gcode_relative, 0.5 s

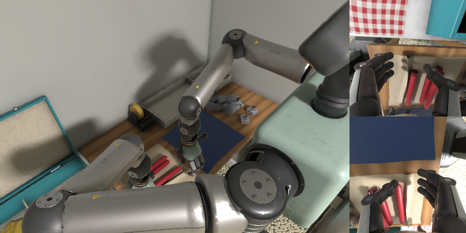R 398 48 40, 1 0 -100, -100 1 -1, 42, tips 0 -30 145, 23 29 146, 0 29 146, -23 29 146. L 410 276 44, 9 0 -100, 100 -1 9, 66, tips 0 44 145, 23 -39 147, 0 -39 146, -23 -39 146. Base. Camera -5 495 886, 53 -50 -69, -70 -71 -3

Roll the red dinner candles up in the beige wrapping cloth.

T1 G91 G1 X-0.1 Y-0.1 Z-0.7 A0.0 B0.0 C0.0 S41.6
T2 G91 G1 X-3.3 Y-0.6 Z-3.5 A-0.1 B4.2 C0.0 S50.4
T2 M100 (thumb) 0.0 -6.5 0.0
T2 M100 (index) 0.0 4.8 0.0
T2 M100 (middle) 0.0 4.8 0.0
T2 M100 (ring) 0.0 5.7 0.0
